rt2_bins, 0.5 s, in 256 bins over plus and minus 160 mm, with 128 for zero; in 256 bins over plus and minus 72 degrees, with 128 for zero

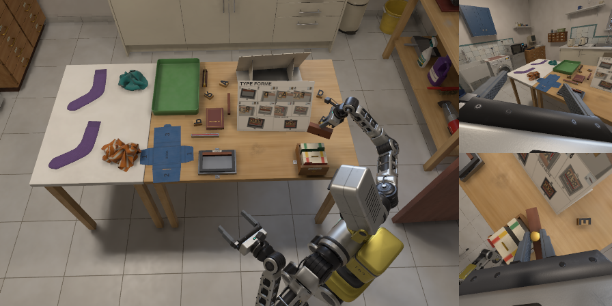R 500 -389 230, 38 17 -91, 40 -92 0, 19. L 367 364 448, 100 1 -7, -2 -94 -33, 110. Base. Camera 42 670 1651, 39 -35 -85, -67 -74 0

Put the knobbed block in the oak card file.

0 139 147 121 128 128 168 255 128 128 128 128 128 128 0 128 128 128
